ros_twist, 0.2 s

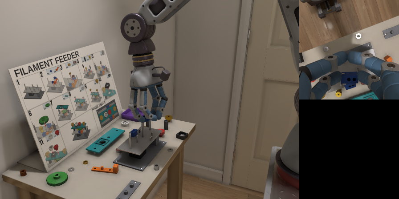R 720 88 141, -18 7 -98, 33 94 1, 0, tips 18 -9 143, 18 5 142, -18 19 146, -18 -19 146. Base. Camera 396 762 495, 41 -83 -37, -90 -44 -1

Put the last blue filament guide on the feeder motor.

twist: {linear: {x: -0.026, y: -0.076, z: -0.099}, angular: {x: 0.00, y: 0.01, z: 1.05}}
gripper: {position: 0.000}
thumb: {thumb_x: 0.000, thumb_y: 0.000, thumb_z: 0.000}
index: {index_x: 0.000, index_y: 0.000, index_z: 0.000}
middle: {middle_x: 0.000, middle_y: 0.000, middle_z: 0.000}
ring: {ring_x: 0.000, ring_y: 0.000, ring_z: 0.000}
cmd_vel: {linear: {x: 0.000, y: 0.000}, angular: {z: 0.00}}
